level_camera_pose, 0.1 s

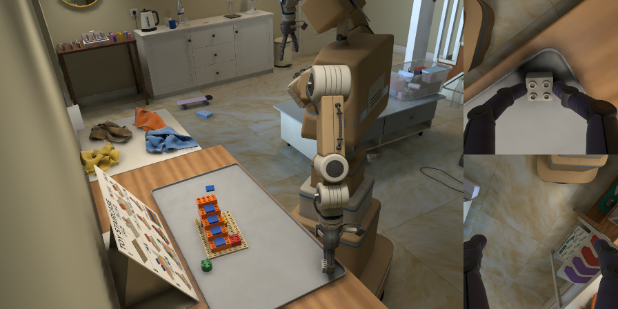R 231 462 1718, 0 100 0, -58 0 -81, 126, tips 0 -74 146, 0 74 147. L 203 786 731, 0 100 0, -11 0 -99, 28, tips 0 21 147, 0 -23 147. Base. Camera 814, -4 50 87, 100 8 0
R558615680500600500442500419126t500500500i500500500 L551697433500600500489500401028t500500500i500500500 B500500500

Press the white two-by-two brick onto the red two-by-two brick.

L551697433500600500489500401012t500489496i500516494
